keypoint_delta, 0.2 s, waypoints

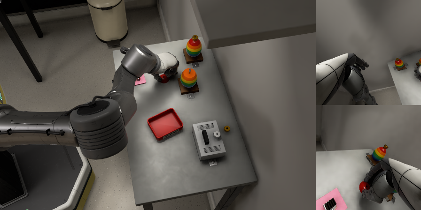R 8 950 671, 1 100 1, 78 -2 63, 21, tips 15 31 134, 25 67 135, 7 71 135, -11 44 66. L -77 656 851, 0 100 0, -88 0 -48, 104, tips 9 10 133, 25 -112 135, 7 -113 135, -11 -113 131. Base. Camera 969, -1 87 50, 100 1 0

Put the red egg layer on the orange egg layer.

R495501509511500509487500491t500504499i500500500m500497499r500500500 L500500500 B500500500
